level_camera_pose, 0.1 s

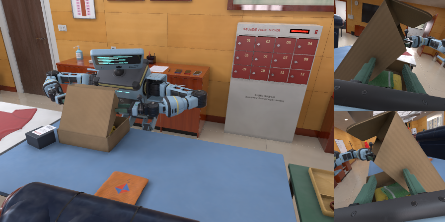R -577 564 1391, 85 -1 -53, -53 0 -85, 60. L -281 568 1300, -100 0 8, 8 1 100, 61. Base. Camera 1536, 0 41 91, 100 -1 0
R356641598585499447447500415060 L430642575400500508508501600061 B500500500

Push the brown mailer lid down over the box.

R357646601585500448448501415060 L430647578400500508508501600061
